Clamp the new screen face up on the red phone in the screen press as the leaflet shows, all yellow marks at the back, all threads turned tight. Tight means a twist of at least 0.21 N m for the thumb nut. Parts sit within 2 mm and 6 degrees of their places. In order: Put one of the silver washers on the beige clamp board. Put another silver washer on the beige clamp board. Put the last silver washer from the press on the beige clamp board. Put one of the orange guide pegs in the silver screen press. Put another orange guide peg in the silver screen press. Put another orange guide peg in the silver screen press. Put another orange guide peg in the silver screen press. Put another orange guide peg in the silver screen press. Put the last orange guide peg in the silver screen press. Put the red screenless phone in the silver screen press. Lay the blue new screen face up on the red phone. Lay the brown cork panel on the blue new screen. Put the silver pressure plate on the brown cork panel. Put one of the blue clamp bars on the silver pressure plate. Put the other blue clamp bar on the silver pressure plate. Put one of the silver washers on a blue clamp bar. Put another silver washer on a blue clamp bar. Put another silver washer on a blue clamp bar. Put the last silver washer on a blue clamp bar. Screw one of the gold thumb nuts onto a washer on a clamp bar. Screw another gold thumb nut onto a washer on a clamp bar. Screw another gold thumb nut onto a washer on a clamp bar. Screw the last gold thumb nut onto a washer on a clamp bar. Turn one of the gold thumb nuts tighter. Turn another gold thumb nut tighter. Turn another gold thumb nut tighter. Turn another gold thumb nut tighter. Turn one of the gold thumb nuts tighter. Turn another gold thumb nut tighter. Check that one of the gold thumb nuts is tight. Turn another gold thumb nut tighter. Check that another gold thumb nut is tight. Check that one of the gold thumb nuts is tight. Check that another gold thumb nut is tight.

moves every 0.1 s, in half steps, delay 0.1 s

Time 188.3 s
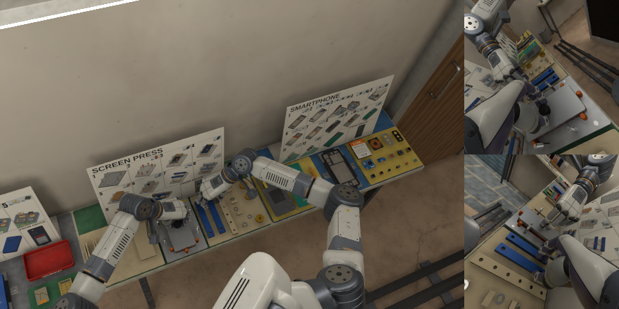C560 R514842398498600499408498461025t515527624i524566626m506567625r490540566l478539559e606782371 L485840377503600501408503461025t515472624i524432625m506433625r490458556l478458551e428797296

Lt500508500i500494500m500493500r500502506l500501504
Lm500497500r500501504l501502506
Ll500501503
Li500501500r500500502
Ll500500502
Lr500500502
Lr500500502
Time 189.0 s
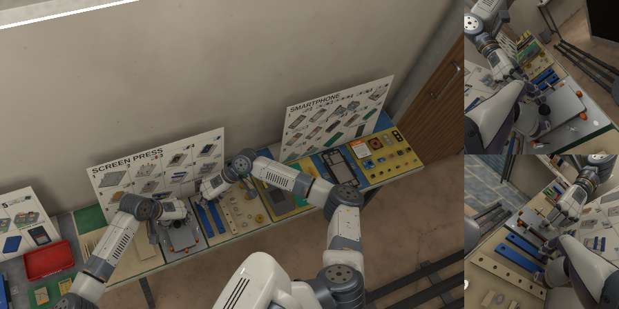C560 R514842398498600499408498461025t515527624i524566626m506567625r490540566l478539559e606782371 L486840377503600501408503461038t514480624i524427625m507426625r490460564l478460558e428797296

Lr500500502
Lr500500502l501501501
hold
R500510500 Lr500500501
R502524500
R502534498
R500532500
